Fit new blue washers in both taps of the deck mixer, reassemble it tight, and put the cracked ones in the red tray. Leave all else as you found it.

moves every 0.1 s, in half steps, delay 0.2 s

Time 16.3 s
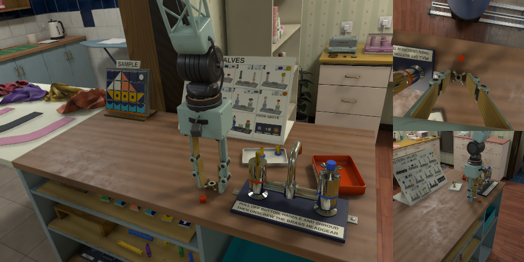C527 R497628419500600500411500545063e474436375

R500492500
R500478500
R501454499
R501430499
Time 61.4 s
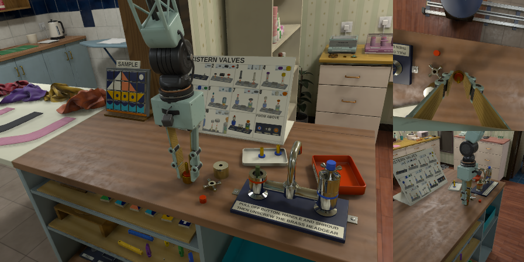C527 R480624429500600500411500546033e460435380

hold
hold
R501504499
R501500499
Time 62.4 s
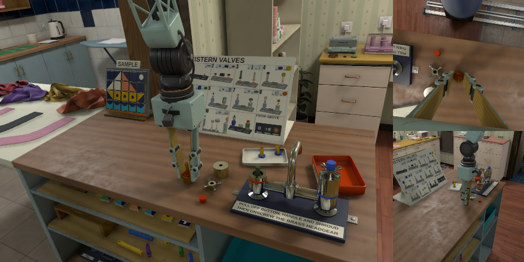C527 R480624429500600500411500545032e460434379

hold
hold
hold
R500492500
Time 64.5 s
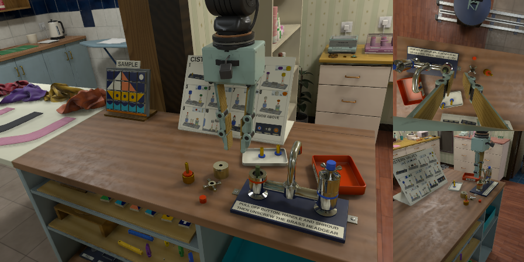C527 R520592409498600501411498545031e479415348

R521550492
R507560498
R501558499
R500540500
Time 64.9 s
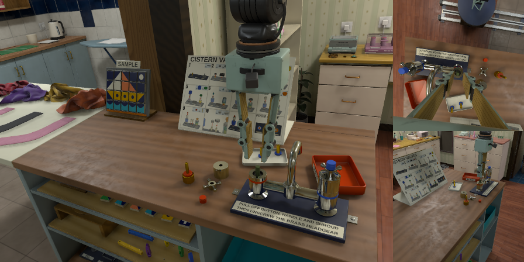C527 R527599405499600500411499545031e485421351

R500520500
R500508500
hold
hold
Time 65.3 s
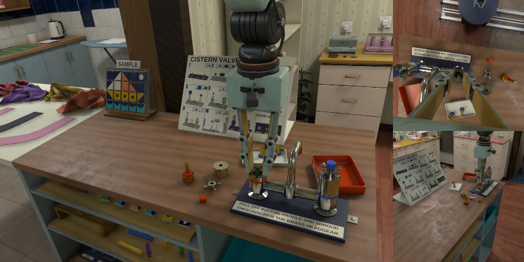C527 R527607405500600500411500545031e487424354

R500498500500500500470
hold
R500500500
hold
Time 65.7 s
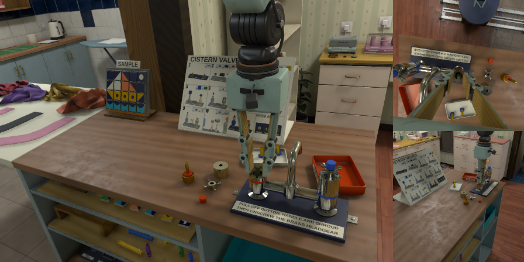C527 R527607405500600500411500545030e487424353

hold
hold
hold
hold
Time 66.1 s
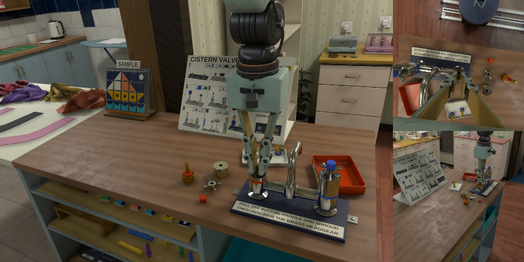C527 R527607405500600500411500545011e487424354

R500490500
R500474500
R501448501
R507428504
R526412508
R547408517
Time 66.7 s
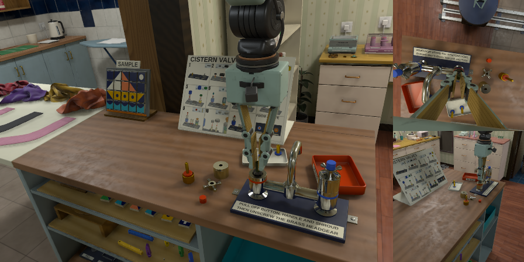C527 R528599405500600500411500545011e483419349

R572418526
R589434531
R603460536
R609482539
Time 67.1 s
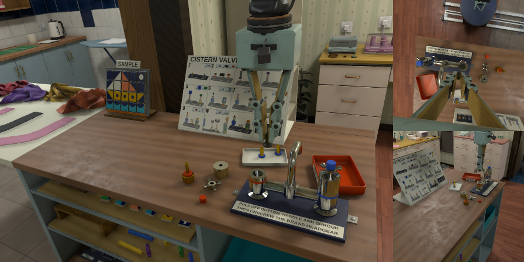C527 R538581409499600500411500545011e484416344

R610504540
R610520537
R606540536
R599562535
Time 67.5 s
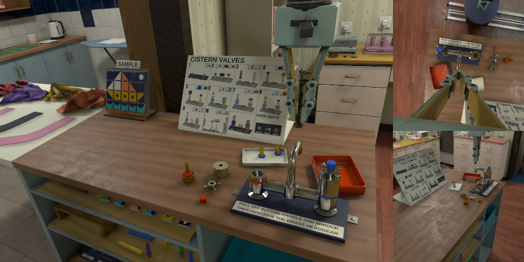C527 R560578416498600499411499545011e497427348

R587580532
R576590527
R556598519
R537606513
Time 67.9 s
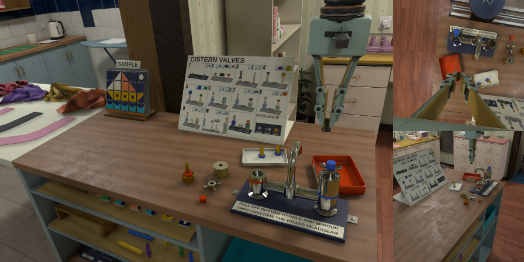C527 R579590423497600498411498545011e511446355

R517606505
R506602503
R500582500
R500560500
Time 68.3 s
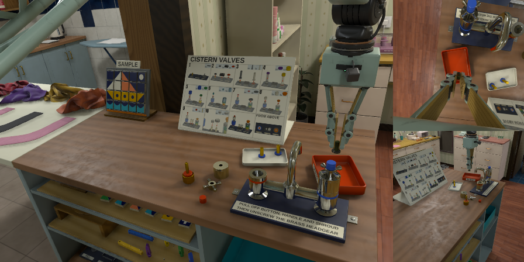C527 R586611425499600499411499545011e518460360

R499538499
R500524500
R500512500
hold
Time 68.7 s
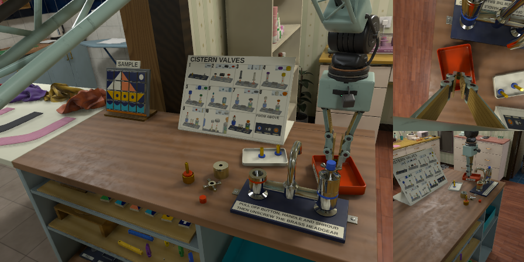C527 R586623425500600500411500545011e519464362

hold
R500502500500500500515
hold
hold
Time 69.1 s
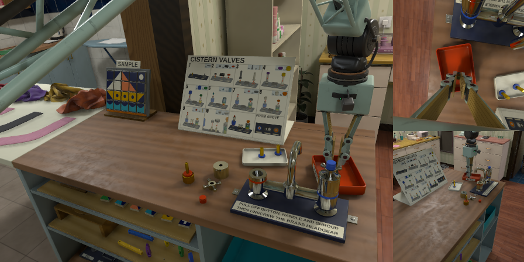C527 R586623425500600500411500545012e519465362

hold
R500492500
R500480500
R500462500500500500505
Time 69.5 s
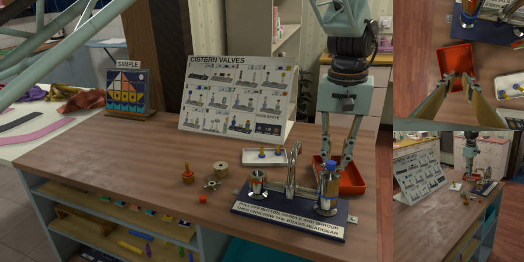C527 R586623425500600500411500545026e519464362

R499446501
R486456509
R467484521
R443512535
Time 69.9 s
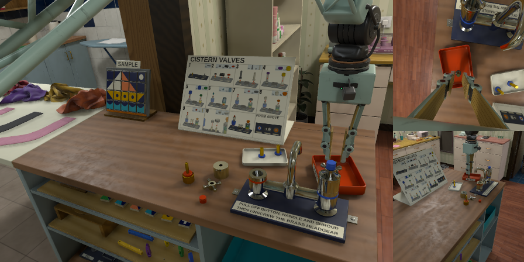C527 R585614426500600500411500545031e517459361

R422522545
R408516554
R406506557
R406502557
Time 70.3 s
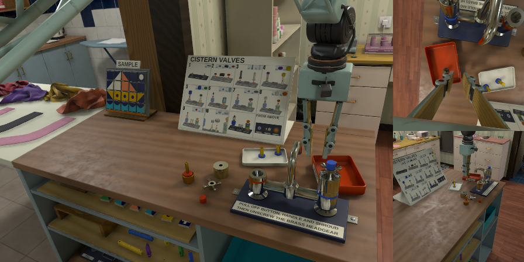C527 R570617435500600500411500545031e509457367

R404498556
R407500556
R413498553
R429500543
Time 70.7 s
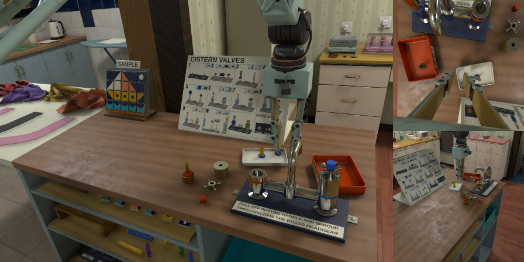C527 R551617447501600500411501545031e497455375

R450500530
R472500515
R490500505
hold
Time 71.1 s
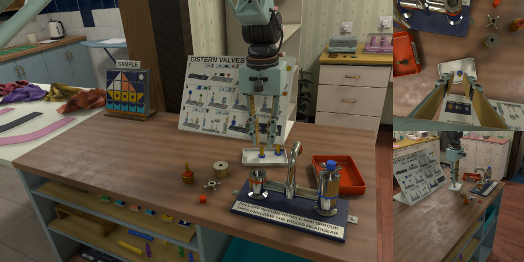C527 R539617453501600499411501545031e490454380

hold
hold
R500516500
R501530499
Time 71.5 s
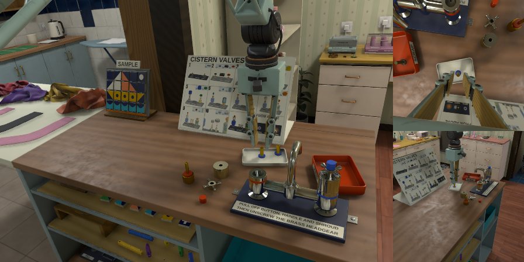C527 R539617453500600500411500545031e490454379

R501534499
R501524499
R500514500
hold
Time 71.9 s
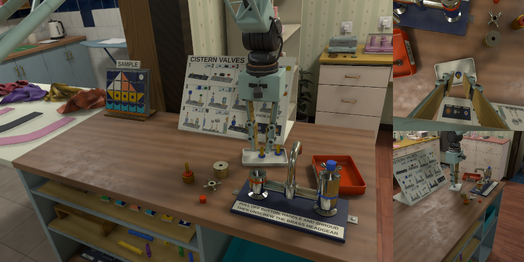C527 R539622453500600500411500545031e492458381

R500500500
R500498500501500499469
hold
R500500500
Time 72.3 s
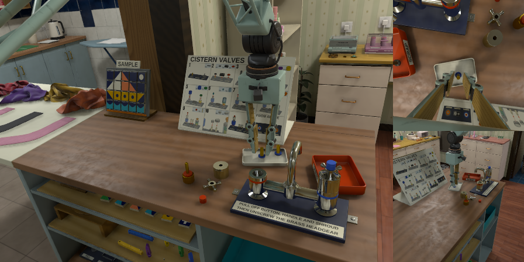C527 R539623453500600500411500545031e492458381

hold
hold
hold
hold
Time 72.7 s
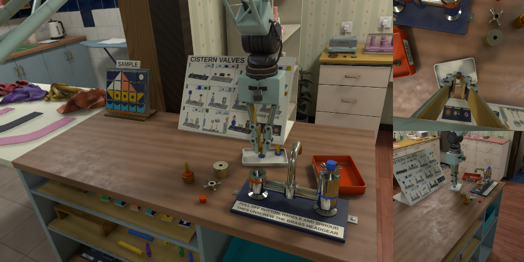C527 R539623453500600500411500545011e492458381

hold
R500490500
R500476500
R500452497
R498434493
R495420476499500501500
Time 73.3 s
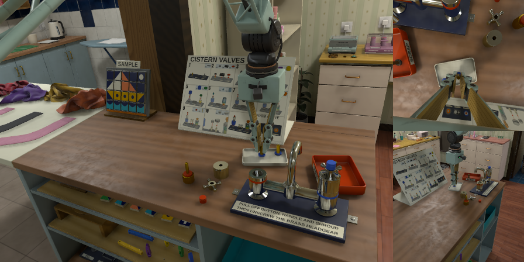C527 R539620453500600500411500545011e491455379

R489424457
R482444431
R479464412
R477484402
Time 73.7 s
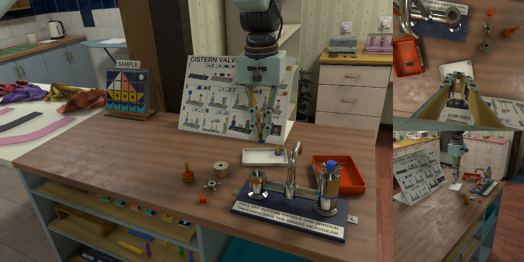C527 R538605447501600501411500545011e487441371

R475494400
R475500400
R475502400
R477500405
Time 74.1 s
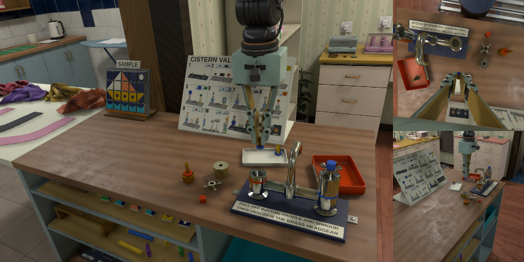C527 R533602427501600502411500545011e485428360

R480500416
R485500437
R489500462
R495502485
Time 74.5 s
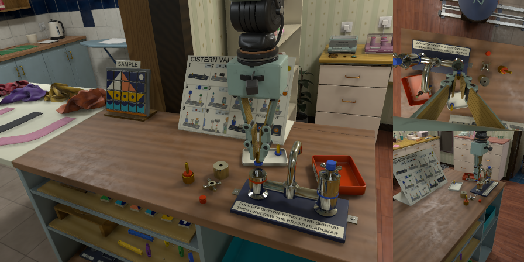C527 R528601408501600502411500546011e484421351

hold
hold
R500500500
hold
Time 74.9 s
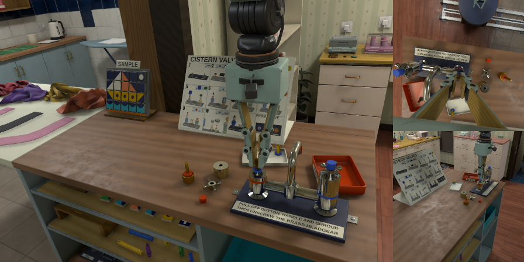C527 R527602405500600500411500545011e485421351

R500508500
R500516500
R500522500
R500520500
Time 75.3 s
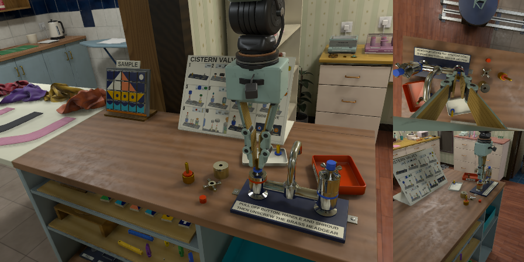C527 R527602405500600500411500545011e485422352

R500518500
R500514500
R500508500
hold
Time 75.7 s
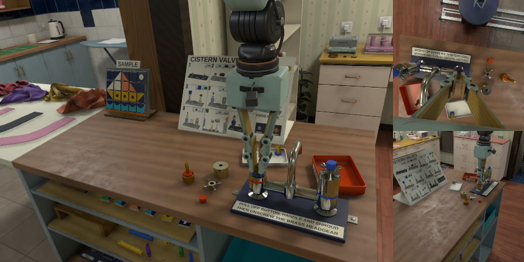C527 R527607405500600500411500545011e487424354

hold
R500502500500500500516
hold
hold
hold
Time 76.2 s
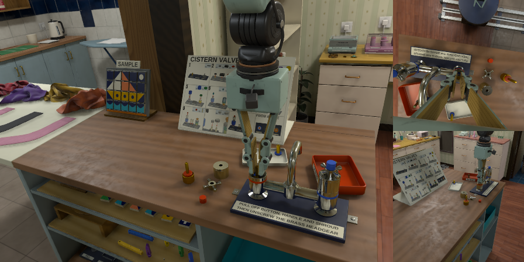C527 R527607405500600500411500545011e487424354

hold
hold
R500494500
R500480500
R497460500500500500524
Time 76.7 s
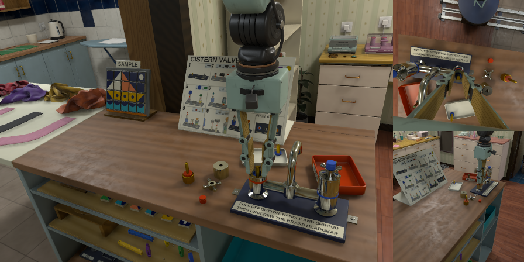C527 R527607405500600500411500545027e487424354

R496444502
R485448508
R467472518
R444506530
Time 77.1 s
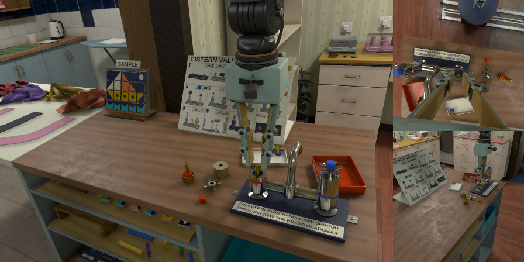C527 R527598405500600501411500545032e482418349

R425536539
R415552544
R411556546
R410542547
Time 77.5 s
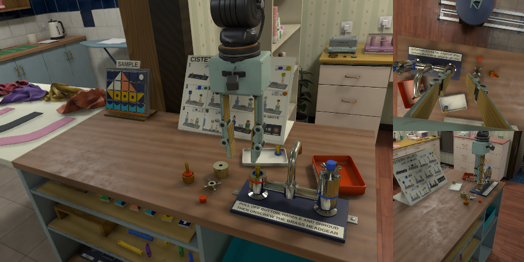C527 R514601411500600500411500546051e475420357

R404524547
R403508549
R407500547
R425500539
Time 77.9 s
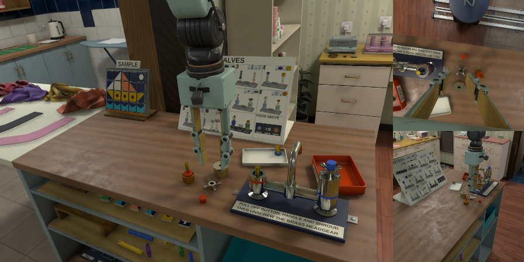C527 R495608421501600499411501545051e464424367

R447500527
R471500514
hold
hold
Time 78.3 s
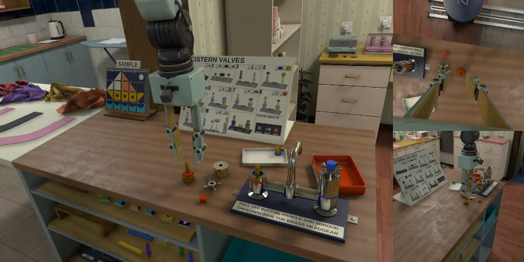C527 R480609429501600499411501545051e456424371

hold
hold
R500512500
R500526500
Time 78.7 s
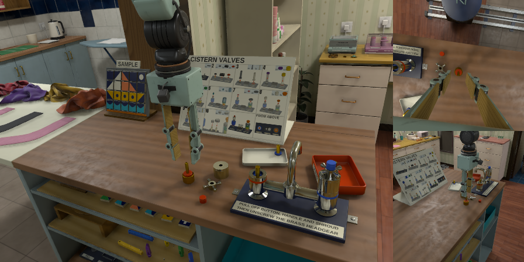C527 R480609429500600500411500545051e457424371

R500544500
R500554500
R500556500
R500554500
